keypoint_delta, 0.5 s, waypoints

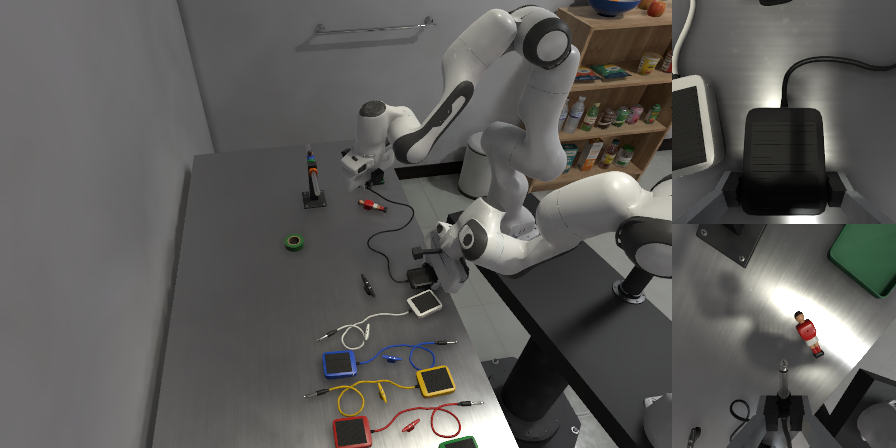R 86 825 1059, -2 99 12, 75 -6 66, 9. L 262 952 795, -46 89 -7, -17 0 99, 65. Camera 974, -1 69 73, 100 1 0

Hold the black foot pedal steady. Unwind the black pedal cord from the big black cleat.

R493602486512500481498503469 L500500500502500490498500510
